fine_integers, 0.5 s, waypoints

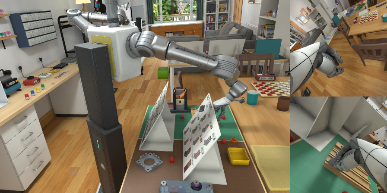R 467 -414 51, -6 6 -100, -71 70 9, 1, tips 17 41 135, 26 59 135, 7 58 136, -11 44 71. L 499 397 489, 0 0 -100, -100 10 0, 12, tips 16 -37 134, 26 -65 136, 7 -65 135, -11 -44 71. Base. Camera -609 -1050 769, 57 72 -40, 76 -65 -8
46748,-41385,5102,12017,-28607,-1260,145,1689,4099,13499,2594,5941,13541,717,5786,13553,-1065,4366,7091,49938,39721,48869,-21124,23241,-50,1225,1625,-3651,13405,2591,-6514,13552,700,-6478,13530,-1062,-4359,7108,0,0,0

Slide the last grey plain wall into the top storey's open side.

46765,-41384,5791,12016,-28605,-1263,0,1889,5699,12999,2394,5141,13341,646,5284,13212,-1064,4371,6539,49953,39725,48861,-21130,23247,-70,1231,1631,-3652,13416,2590,-6517,13550,699,-6439,13527,-1065,-4379,7083,-1,-2,-2
